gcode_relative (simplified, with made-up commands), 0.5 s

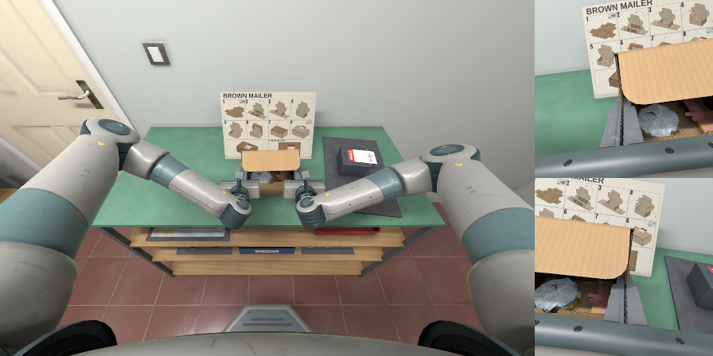R 641 -117 110, 94 1 -35, 0 -100 -1, 2. L 638 94 111, 94 3 -35, 3 -100 1, 2. Base. Head 0 50. Camera 133 -1 666, 64 0 -77, 0 -100 0

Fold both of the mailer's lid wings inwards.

T1 G91 G1 X0.0 Y0.0 Z0.0 A0.0 B0.0 C0.0 S0.3
T2 G91 G1 X-4.3 Y0.1 Z1.6 A0.2 B-0.1 C-0.2 S23.9
